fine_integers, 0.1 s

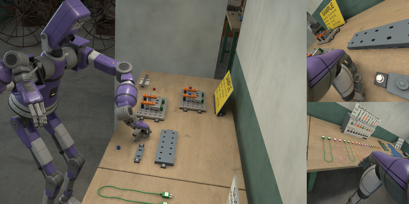R 375 -406 319, 0 0 -100, 92 -38 0, 96, tips 15 -12 123, 21 106 124, 4 106 125, -13 107 122. L 583 69 -4, 0 0 -100, -42 -91 0, 20, tips 17 -22 107, 17 -72 107, 6 -43 74, -10 -40 66. Base. Camera 1193 -1091 954, -38 79 -48, 88 47 7
37478,-40631,31850,-26104,-17448,-64,9600,1495,-1205,12306,2110,10566,12424,396,10633,12532,-1253,10669,12163,58256,6859,-414,-30642,6807,5,2002,1654,-2240,10670,1679,-7153,10733,633,-4330,7434,-990,-4037,6611,0,0,0

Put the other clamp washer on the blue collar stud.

37495,-40631,31838,-26102,-17447,-62,9600,1492,-1200,12307,2112,10562,12425,393,10631,12533,-1256,10666,12164,58227,6835,-478,-30648,6816,9,1919,1659,-2400,10669,1643,-7119,10784,560,-4331,7403,-989,-4037,6687,5,10,0
